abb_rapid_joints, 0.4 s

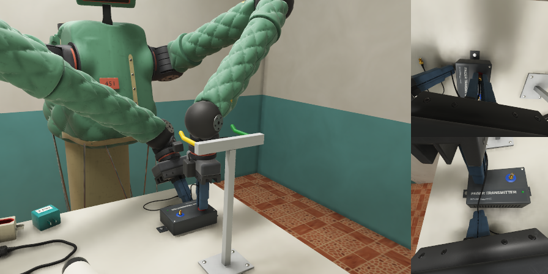R joints 104 28 -127 131 -143 70 -65, 641 -39 820, 62 6 -78, 9 -100 0, 0. L joints 116 12 -131 103 111 -52 147, 717 -51 852, 0 0 -100, 96 -29 0, 8. Torso joints 603. Camera 1289 -500 1220, -75 60 -27, 62 79 2
T_ROB_R: MoveAbsJ [104.2,28.3,-127.2,131.1,-142.8,70.3,-64.9], vmax, fine, tool0;
T_ROB_R: g_MoveTo 0.2;
T_ROB_L: MoveAbsJ [115.7,12.1,-131.4,103.0,111.2,-52.3,147.4], vmax, fine, tool0;
T_ROB_L: g_MoveTo 8.0;
Set_torso [602.7];

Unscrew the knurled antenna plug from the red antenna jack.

T_ROB_R: g_MoveTo 0.0;
T_ROB_L: MoveAbsJ [115.4,12.3,-131.0,103.0,110.8,-52.7,145.3], vmax, fine, tool0;
T_ROB_L: g_MoveTo 23.0;
